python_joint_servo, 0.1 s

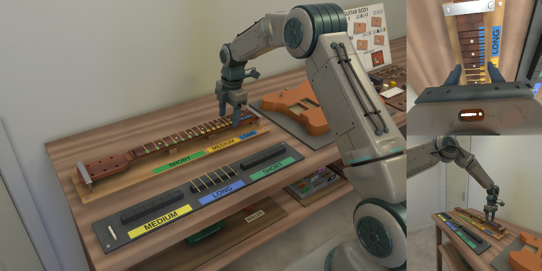R joints 11 49 1 76 -1 55 -100, 671 -115 52, 1 0 -100, -100 0 -1, 62. Torso joints 546. Base. Camera -46 468 650, 67 -45 -59, -54 -84 3
arm.servo_j([0.195, 0.850, 0.015, 1.328, -0.013, 0.955, -1.753])
arm.gripper.move(0.062)
torso.move(0.546)
base.move(0.000, 0.000, 0.000)

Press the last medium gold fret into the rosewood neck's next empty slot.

arm.servo_j([0.196, 0.850, 0.015, 1.325, -0.013, 0.960, -1.753])
arm.gripper.move(0.069)
